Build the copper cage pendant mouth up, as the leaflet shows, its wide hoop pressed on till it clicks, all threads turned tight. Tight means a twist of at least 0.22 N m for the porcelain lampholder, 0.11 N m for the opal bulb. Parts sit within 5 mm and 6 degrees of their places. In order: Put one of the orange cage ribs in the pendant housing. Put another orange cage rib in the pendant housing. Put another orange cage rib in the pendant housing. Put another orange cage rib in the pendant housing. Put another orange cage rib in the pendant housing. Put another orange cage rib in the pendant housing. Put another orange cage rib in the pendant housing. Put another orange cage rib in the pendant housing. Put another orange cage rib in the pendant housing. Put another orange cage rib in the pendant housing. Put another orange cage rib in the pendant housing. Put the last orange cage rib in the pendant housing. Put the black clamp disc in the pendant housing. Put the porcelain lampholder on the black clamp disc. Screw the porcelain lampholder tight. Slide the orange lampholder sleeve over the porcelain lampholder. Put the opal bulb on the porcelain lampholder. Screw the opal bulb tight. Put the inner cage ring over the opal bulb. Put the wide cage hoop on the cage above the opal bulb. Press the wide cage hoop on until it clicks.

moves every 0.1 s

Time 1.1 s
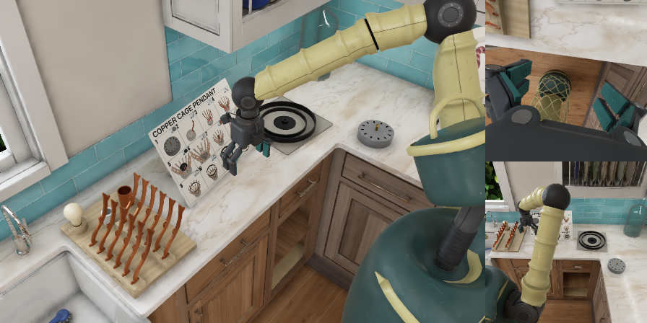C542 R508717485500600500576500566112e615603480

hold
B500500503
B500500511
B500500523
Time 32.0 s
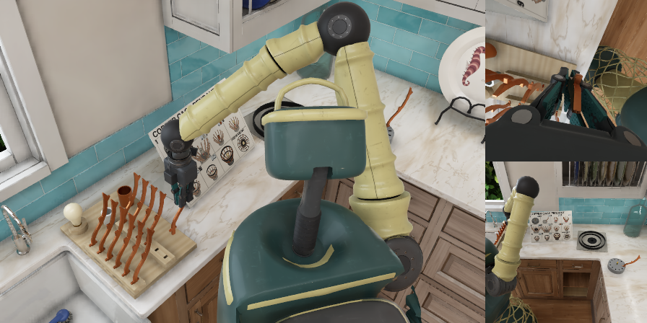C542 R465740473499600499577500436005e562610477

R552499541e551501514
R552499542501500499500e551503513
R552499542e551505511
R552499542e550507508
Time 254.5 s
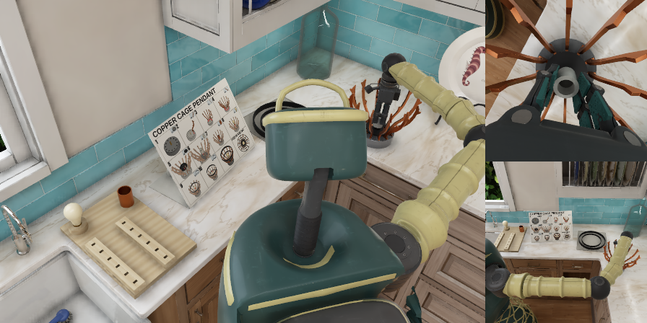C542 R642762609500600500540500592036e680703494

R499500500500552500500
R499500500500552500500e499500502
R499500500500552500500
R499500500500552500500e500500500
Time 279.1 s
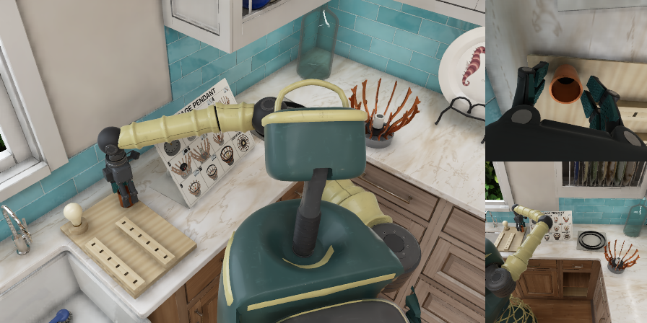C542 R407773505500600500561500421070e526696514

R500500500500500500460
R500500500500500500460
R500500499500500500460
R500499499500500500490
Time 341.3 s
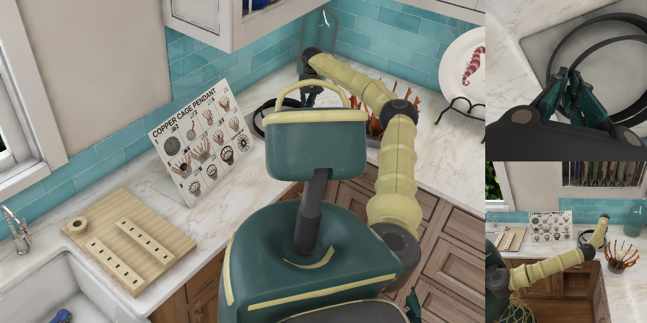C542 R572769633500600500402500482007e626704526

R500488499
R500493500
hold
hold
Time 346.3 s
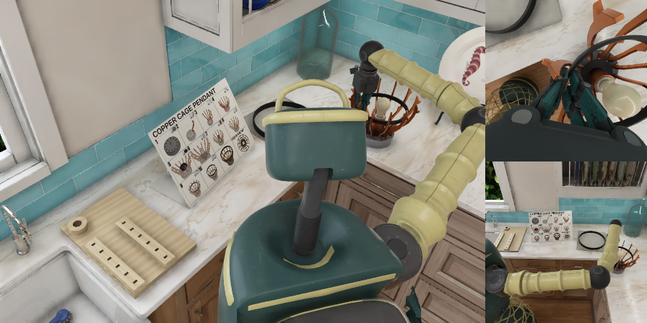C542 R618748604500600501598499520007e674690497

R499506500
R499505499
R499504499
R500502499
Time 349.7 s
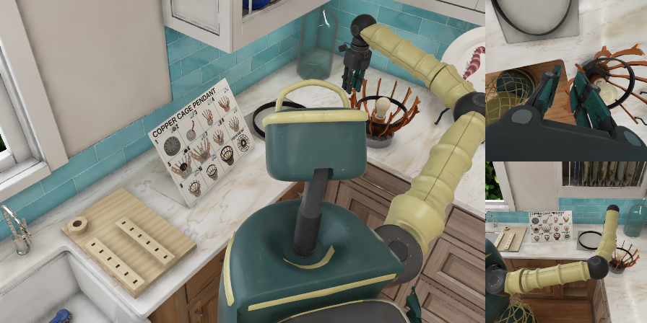C542 R603724603500600501591500542026e666681501

R446528497500476500500e481508517
R446533496500475500500e480508517
R447535496500475500500e479511518
R448537495500476500500e478512518
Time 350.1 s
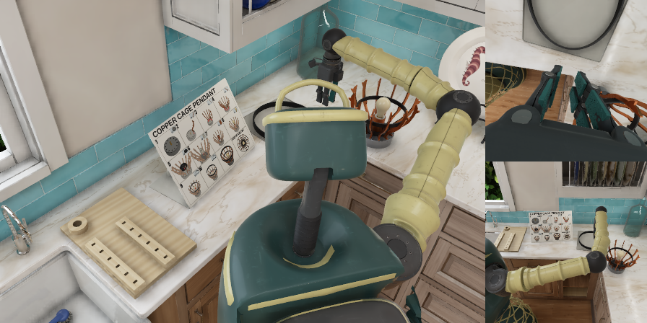C542 R583736602500600500573500568026e657685508

R448539496500477501500e476512518
R449540496500477501500e475514518
R451540496500477500500e474514517
R455537496500479500500e474514516
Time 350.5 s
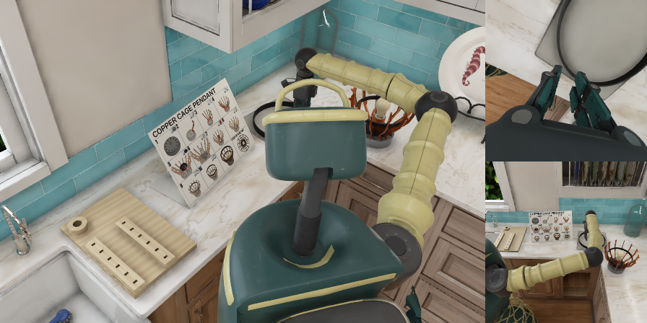C542 R558755599501600500541500591026e645690516

R460534496500482500500e476514514
R469530497500486501500e481514511
R478526498500490501500e486512508
R488519499501494501500e493511505
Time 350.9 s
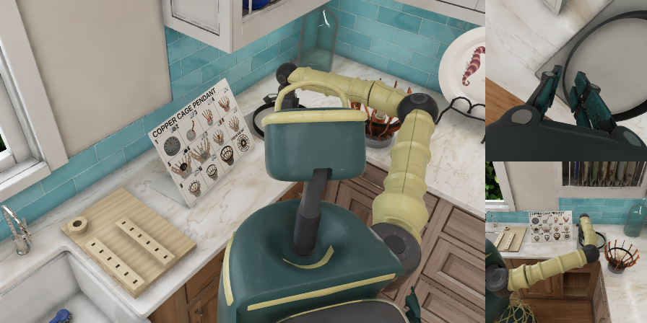C542 R544769598500600499520501598026e636696521

R494513499501497500500
R498506499
R499501499
hold
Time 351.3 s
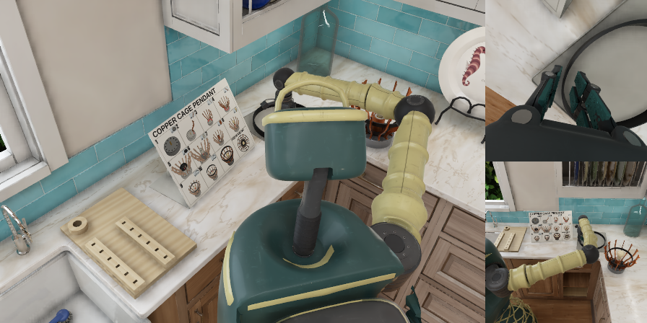C542 R543773598500600500517500599026e635698522

hold
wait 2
R500505499
R500510499
R501517499
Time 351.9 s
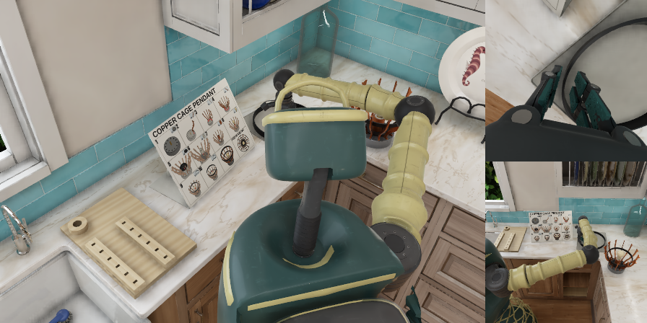C542 R543775597500600500517500599026e635698522

R501520500
R500518499
R499511500
R500505500
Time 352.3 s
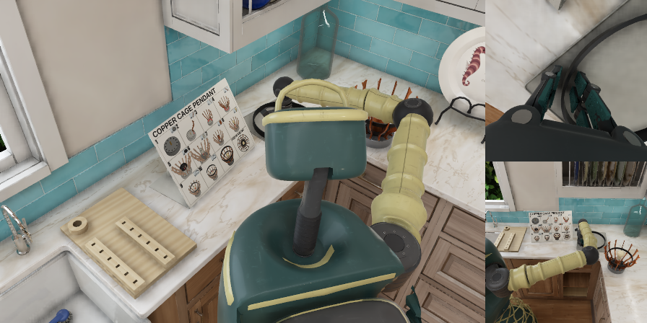C542 R543782597500600500517500599026e635701523

R500501499e500505501
hold
R500500500500500500474
hold
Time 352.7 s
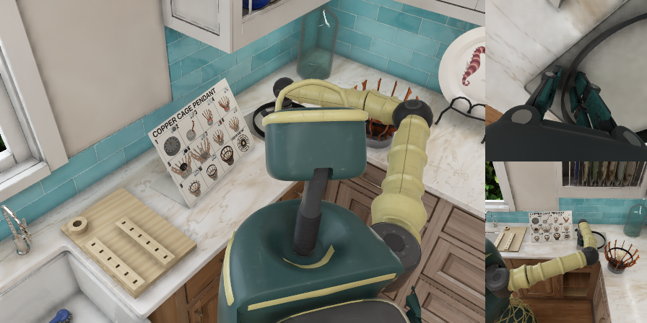C542 R544783597500600500517500599025e635702522

R499499499
hold
hold
hold
R499494500
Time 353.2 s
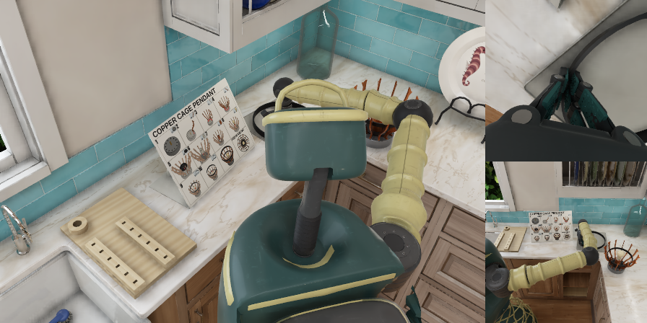C542 R543783597500600500517500598006e635702522

R499488500
R499478500
R500469500
R500467499e502487498
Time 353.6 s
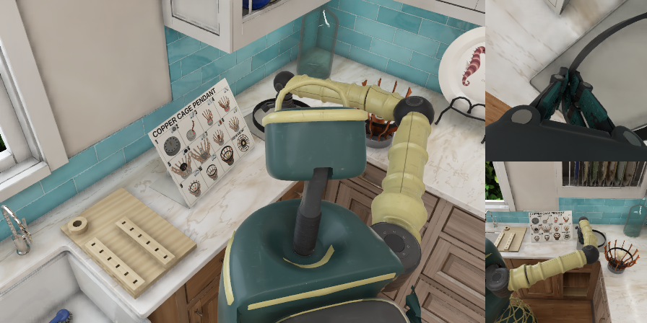C542 R543774598500600499517501599006e635698522

R499471499e502491498
R499479500
R500487500
R500494500
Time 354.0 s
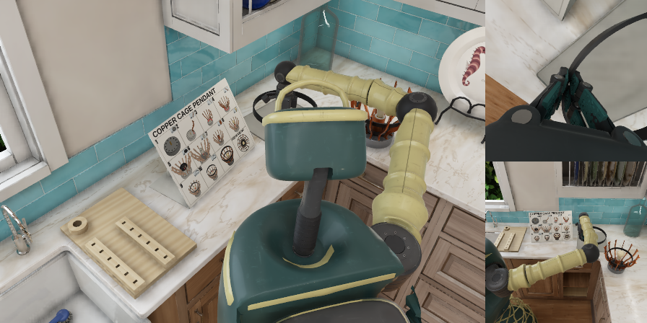C542 R543765597500600499517501599006e636694521

R499497500
hold
R499499499502500500500
hold
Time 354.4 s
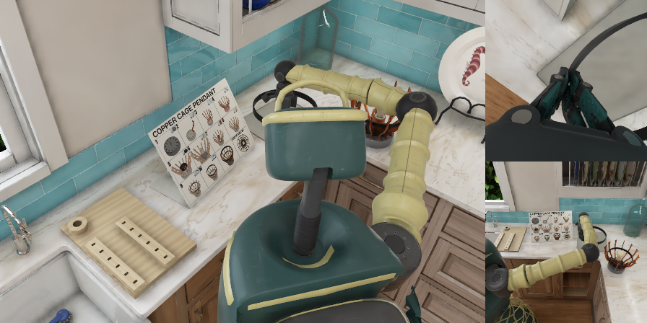C542 R543765597500600499517501599006e636694521

hold
R503492500
R506485500
R512473499
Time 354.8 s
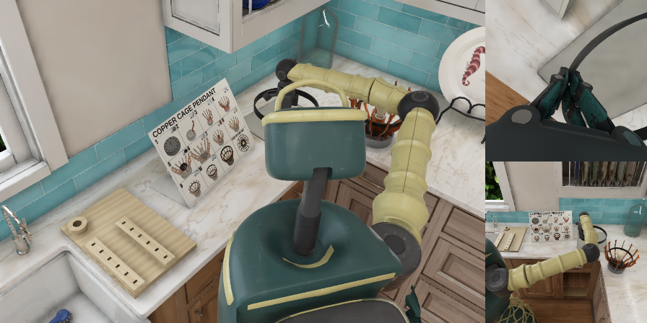C542 R545762598500600500517500599006e637693520

R518463498e514489492
R524453498502501499500
R529447498501502499500
R533445497501503499500e520479485
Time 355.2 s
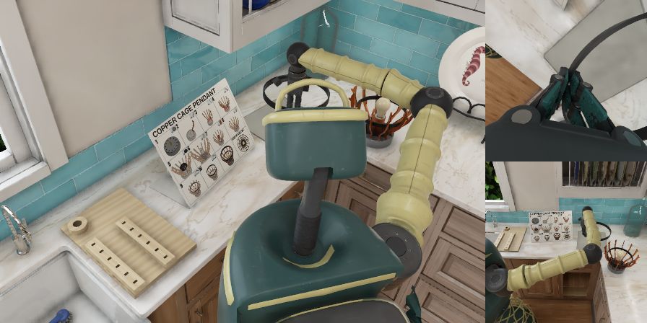C542 R555744597500600500519500598006e644685516

R536447495501504499500e522484484
R543453494501508499500e525484481
R548459492501512499500e529487478
R555469489501516499500e534493475
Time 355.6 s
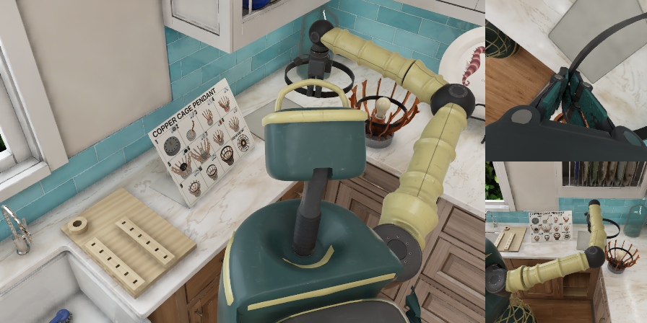C542 R573724595501600501530499595006e655679508

R559480487501519499500e537499473
R561490487501521499500e538504472
R561497487501522499500e536506472
R556503487501521499500e533508473
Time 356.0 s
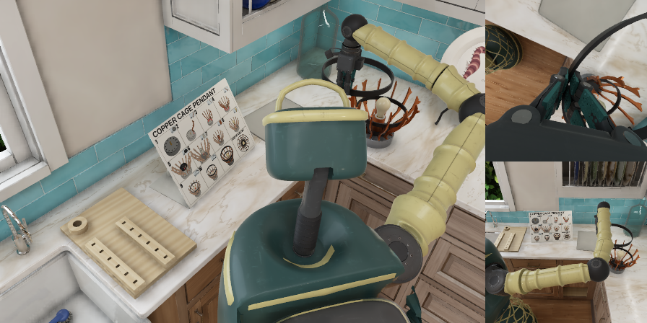C542 R599719590501600501558498582006e672680496

R548507488501518499500e527511478
R536513491500513499500
R524517494500509499500
R512516497501505498500
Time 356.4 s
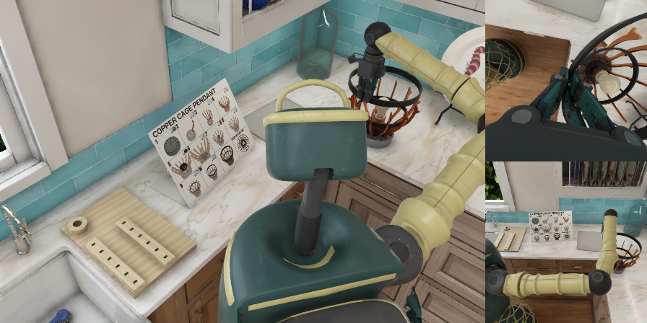C542 R616724587501600500574499567006e682685488

R503512498501502498500
R499506499
hold
hold
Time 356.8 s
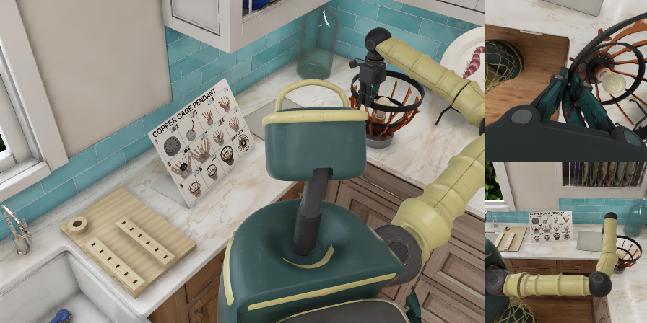C542 R617728587502600500575498566006e683686487

hold
R499499499
R499501499
R499502499
R500503499
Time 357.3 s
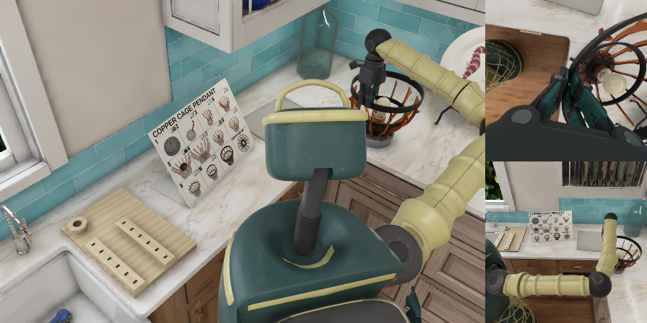C542 R617729586502600500575498566006e683686487

R500503499
R499503499
R499503499
R499503500
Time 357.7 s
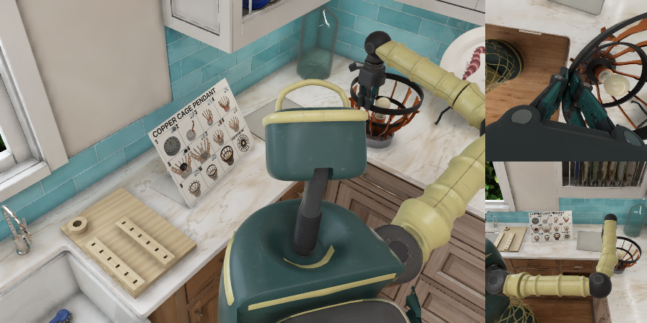C542 R617731586502600500575498566006e683687487

R499503500
R499503499
R499503499
R499503499
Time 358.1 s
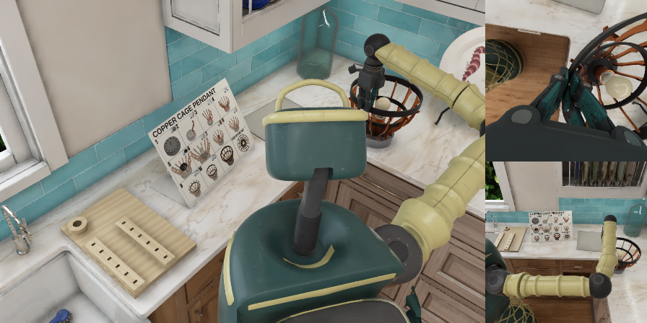C542 R617733586502600500575498566006e683687487

R499503500
R499504500
hold
R499500499
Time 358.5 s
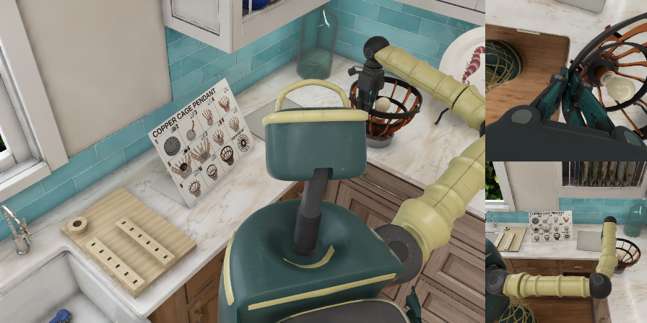C542 R617735587502600500575498566006e683688487

hold
hold
R499499499499500500512
hold
R499499499500500499500
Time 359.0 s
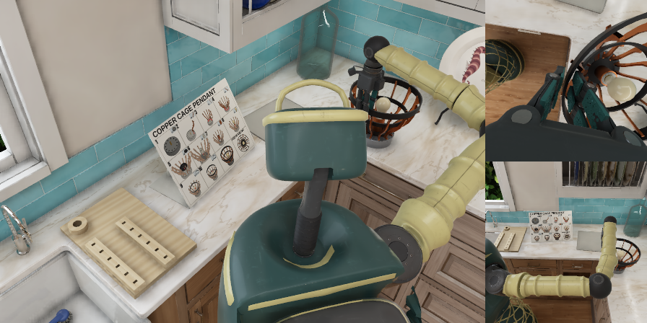C542 R617735586502600499575499566019e683688487

hold
hold
R500500500
hold
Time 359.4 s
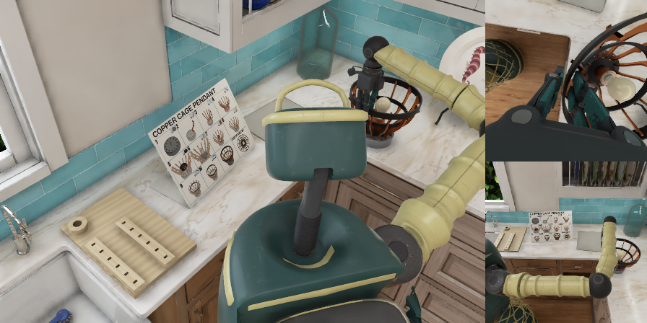C542 R617735586503600500575498566018e683688487

hold
hold
R499492500
R500484500500499499500e498499502
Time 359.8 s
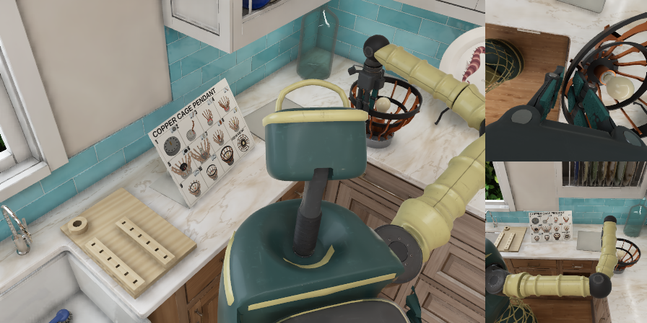C542 R617733587503600500575498566018e683687487

R506478503500497495500e494493505
R514477507499493489481e489487508
R523479513497488481500e482481513
R531485519496484475500e476470514
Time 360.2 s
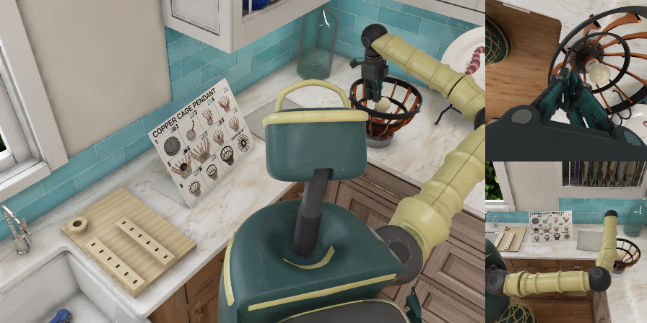C542 R625725591523597499564486576000e679683490

R535489523496483471500e472458511
R537490524496482470500e470455509
R537490525496481470500e468457508
R536491527496481469500e472469508
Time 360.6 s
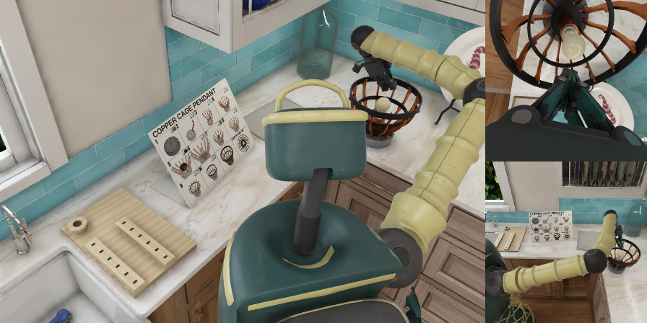C542 R641721602561579506531470590000e666665494

R534492528496481469500
R531494530496481470500
R529496531497481470500
R526497531497481470500e487498509
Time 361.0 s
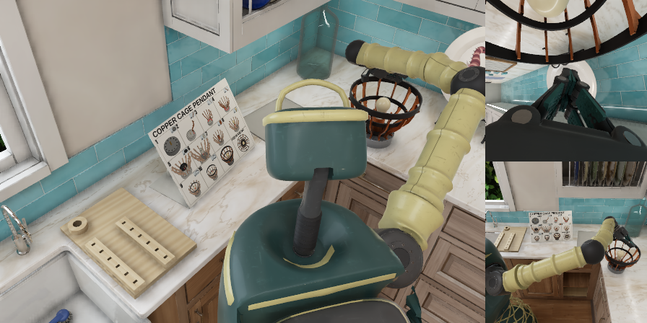C542 R654719616585547523492469595000e657659498

R523499531496481470500e489502509
R521503531496481471500e489503509
R516507527497484475500e490504508
R510510520498487481500e493506508
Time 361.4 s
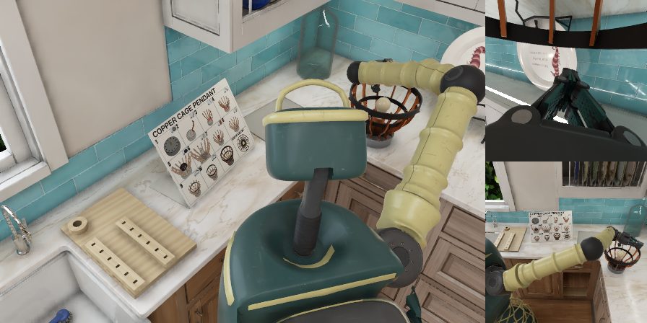C542 R662721628589515542460483590000e652661502

R505510512498491488500e496506506
R502508507499495493500
R501505502
R499502500500499499500
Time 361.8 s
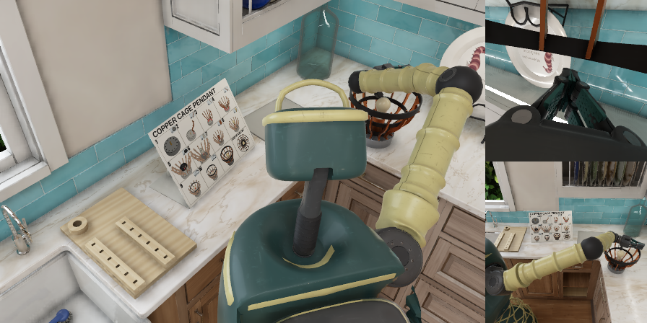C542 R663724631588507547454488588000e650663504

hold
hold
R499502500
R499505500
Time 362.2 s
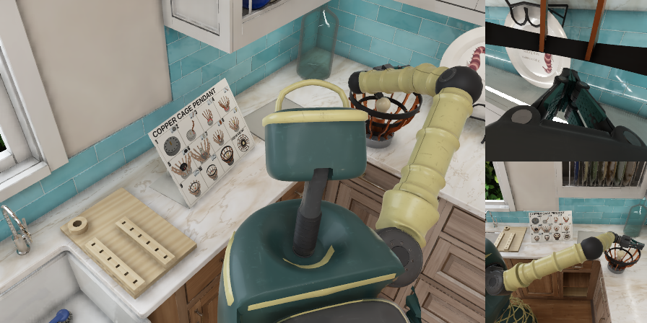C542 R663725631588507548453488588000e650663504

R500507500
R500507499
R499507499
R499506499
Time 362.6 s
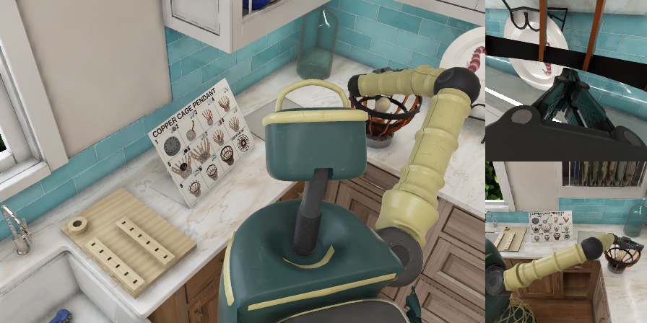C542 R663728631588507548453488587000e650664505

R499504500
R499503500500500499500
R499504499
R500505499
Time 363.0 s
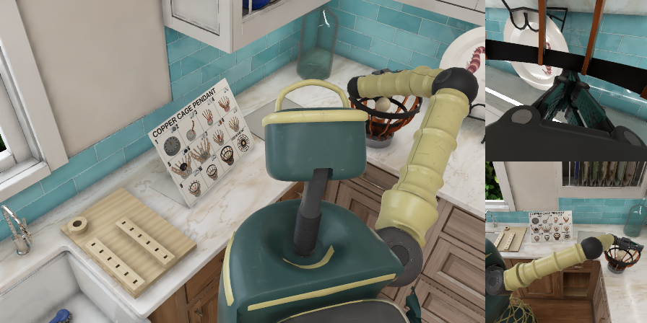C542 R663729631588506548453488587000e649665506

R500505499e504504499
hold
R500505499
R499505500
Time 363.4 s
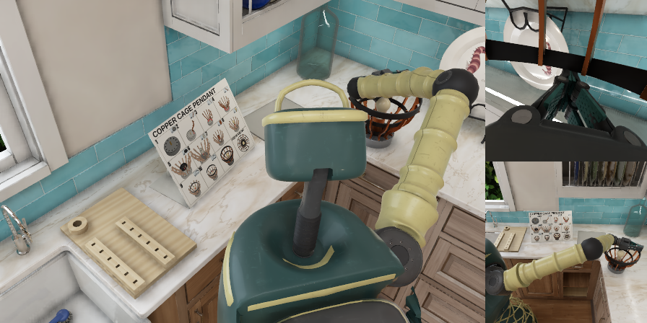C542 R663729631588505548453488587000e650666506

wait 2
R500506500
R500507499
R500509499
hold
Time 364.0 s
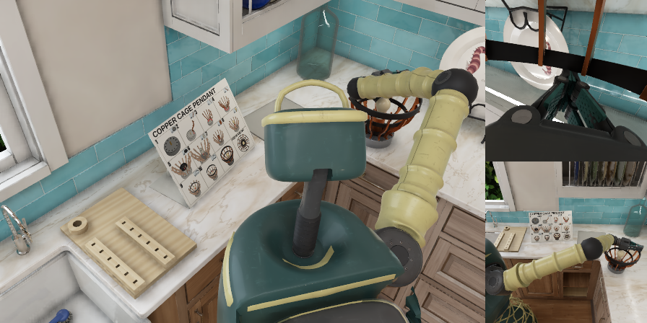C542 R663730631588505548453488587000e649666506

R500509500499500502500
hold
hold
R500503499
R500495499498500501540
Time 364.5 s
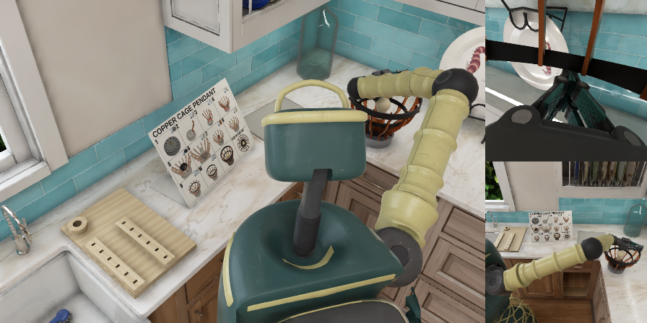C542 R663729631587506548453488587000e649666506

R499479499499500501540e505489492
R498463498500500501540e506484488
R495454491500500501540e507478484
R492455485500500500540e508476481
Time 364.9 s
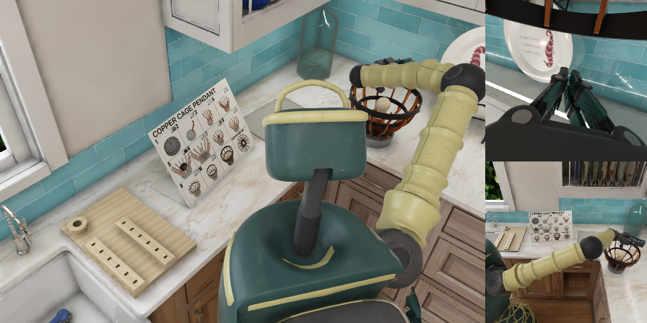C542 R662714629587507548453488587017e652659501

R489458479500500500540e510475479
R487463474500501500531e510476478
R488467475e508479480
R489472479e507484483
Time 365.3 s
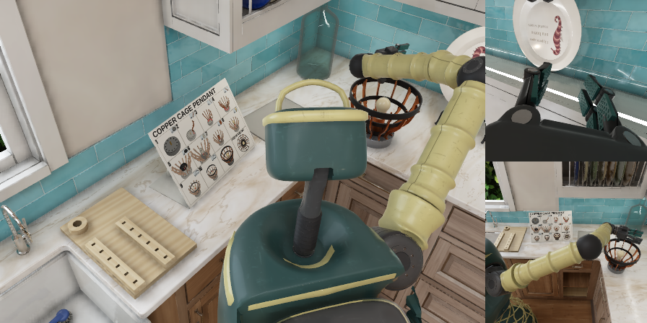C542 R657699619587507548453488587060e656649492

R492481485
R495489491
R498495496500500500500
hold
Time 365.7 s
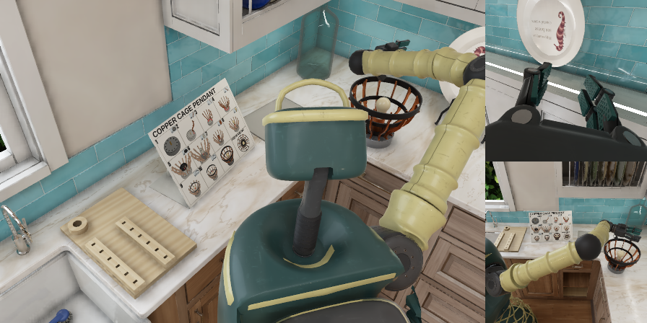C542 R656695615587507549452488587060e658646489

hold
hold
hold
hold
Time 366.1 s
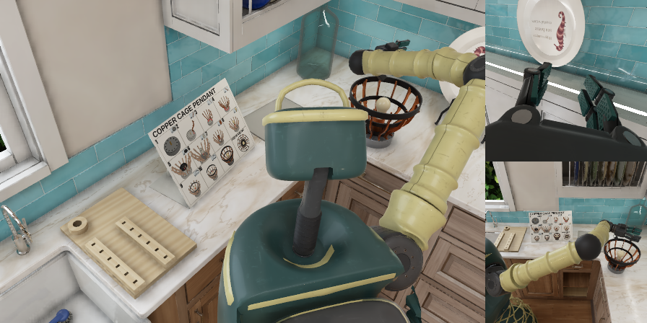C542 R656695616587507548453488587060e658646489

hold
hold
hold
hold
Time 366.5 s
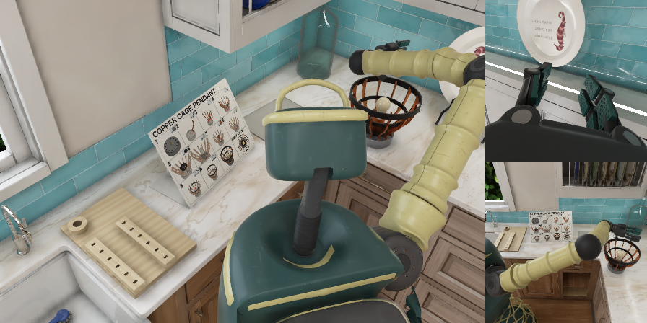C542 R656695615587507548453488587060e658646489

done
